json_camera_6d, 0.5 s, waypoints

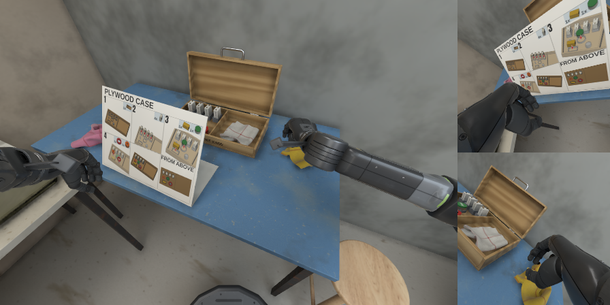R 201 -45 617, -3 30 95, 8 -95 30, 15, tips 15 32 124, 24 62 126, 7 62 125, -10 40 66, -21 39 60. L -341 76 456, 0 69 73, 9 72 -69, 17, tips 15 -31 124, 21 -63 125, 4 -63 125, -13 -63 122, -28 -65 109. Base. Head 0 42. Camera 560, 0 -69 -72
{"right": {"position": [0.201, -0.045, 0.617], "rotation": [-0.996, -0.087, -0.001, 0.082, -0.950, 0.301], "gripper": 0.015, "thumb": [0.015, 0.032, 0.124], "index": [0.024, 0.062, 0.126], "middle": [0.007, 0.062, 0.125], "ring": [-0.010, 0.040, 0.066], "little": [-0.021, 0.039, 0.060]}, "left": {"position": [-0.341, 0.076, 0.456], "rotation": [0.996, -0.065, 0.056, 0.086, 0.723, -0.685], "gripper": 0.017, "thumb": [0.015, -0.031, 0.124], "index": [0.021, -0.063, 0.125], "middle": [0.004, -0.063, 0.125], "ring": [-0.013, -0.063, 0.122], "little": [-0.028, -0.065, 0.109]}, "base": [0.000, 0.000, 0.000], "head": [-0.001, 0.732]}

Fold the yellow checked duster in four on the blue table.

{"right": {"position": [0.234, -0.014, 0.595], "rotation": [-0.996, -0.066, 0.059, 0.079, -0.960, 0.268], "gripper": 0.015, "thumb": [0.015, 0.031, 0.125], "index": [0.024, 0.062, 0.126], "middle": [0.007, 0.063, 0.125], "ring": [-0.010, 0.040, 0.065], "little": [-0.021, 0.040, 0.059]}, "left": {"position": [-0.341, 0.076, 0.455], "rotation": [0.996, -0.064, 0.056, 0.086, 0.724, -0.684], "gripper": 0.018, "thumb": [0.015, -0.030, 0.125], "index": [0.021, -0.063, 0.125], "middle": [0.004, -0.063, 0.126], "ring": [-0.013, -0.062, 0.122], "little": [-0.028, -0.065, 0.109]}, "base": [0.000, 0.000, 0.000], "head": [-0.002, 0.733]}
